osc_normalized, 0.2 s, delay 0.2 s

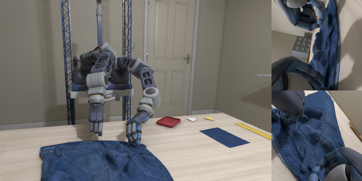R 936 -74 29, 1 0 -100, 99 -15 1, 0, tips 15 32 90, 16 43 92, 6 37 54, -8 36 48. L 1003 46 18, 55 -6 -83, -41 84 -34, 8, tips 13 -29 105, 18 -50 105, 3 -50 105, -10 -51 103. Camera 1581 -114 325, -95 26 -19, 26 97 1

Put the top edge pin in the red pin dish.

[-0.008, 0.034, 0.018, 0.000, 0.000, 0.000, 1.00, 0.000, 0.000, 0.000, 0.000, 0.000, 0.000, 0.000, 0.000, 0.000, 0.000, 0.000, 0.000, -0.003, 0.010, 0.046, 0.000, 0.000, 0.000, 0.63, 0.000, 0.000, 0.000, 0.000, 0.000, 0.000, 0.000, 0.000, 0.000, 0.000, 0.000, 0.000]
